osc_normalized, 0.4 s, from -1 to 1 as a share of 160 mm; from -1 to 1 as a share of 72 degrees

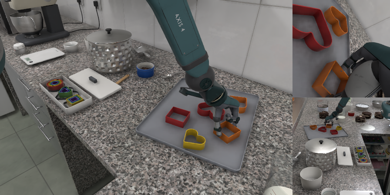R 672 -223 31, -1 -25 -97, 100 -3 0, 37, tips 14 11 124, 15 81 125, 6 44 69. Base. Camera 190 -519 498, 43 71 -56, 84 -53 -3

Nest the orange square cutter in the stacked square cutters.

[-0.006, -0.011, -0.004, 0.169, -0.034, -0.241, 0.55, 0.000, 0.000, 0.000, 0.000, 0.000, 0.000, 0.000, 0.000, 0.000, 0.000, 0.000, 0.000]
